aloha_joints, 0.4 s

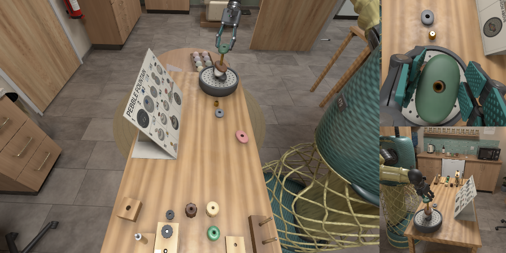R joints 136 75 39 115 127 62 -62, 615 -354 1050, 2 55 -84, 100 -5 0, 52. Torso joints 679. Base. Camera 504 504 1458, 20 -60 -78, -95 -33 1
[2.377, 1.310, 0.684, 2.013, 2.213, 1.088, -1.085, 0.47, 0.679, 0.000, 0.000, 0.000]

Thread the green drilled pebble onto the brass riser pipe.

[2.365, 1.307, 0.680, 2.010, 2.210, 1.076, -1.093, 0.38, 0.679, 0.000, 0.000, 0.000]
